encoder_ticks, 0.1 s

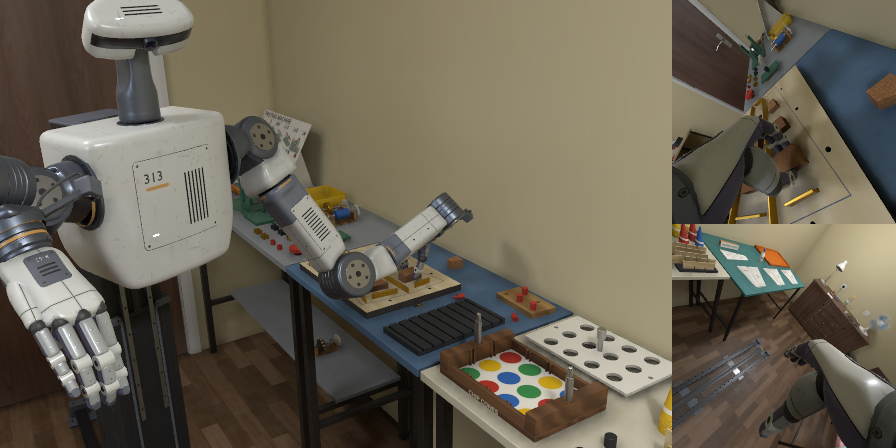R joints 35 80 -6 126 -103 89 -143, 445 -368 369, 0 0 -100, 100 0 0, 96, tips 15 -12 123, 21 106 124, 4 106 125, -13 107 122, -28 104 102. L joints 28 14 77 86 -68 -102 70, 163 655 39, -9 -11 -99, 97 -25 -6, 29, tips 14 -24 124, 23 -68 125, 6 -68 125, -10 -43 56, -21 -41 51. Torso joints 728. Base. Camera 1075 -665 751, -62 71 -34, 76 65 -5
2446,2960,1976,3486,878,3062,419,96,15,-12,123,21,106,124,4,106,125,-13,107,122,-28,104,102,2372,2208,2920,3022,1279,882,2850,29,14,-24,124,23,-68,125,6,-68,125,-10,-43,56,-21,-41,51,728,0,0,2048

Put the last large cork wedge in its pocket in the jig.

2449,2959,1975,3487,878,3064,419,96,15,-12,123,21,106,124,4,106,125,-13,107,122,-28,104,102,2391,2189,2963,3061,1292,925,2833,14,15,-40,120,22,-61,123,6,-59,122,-10,-43,55,-21,-41,51,727,0,0,2048
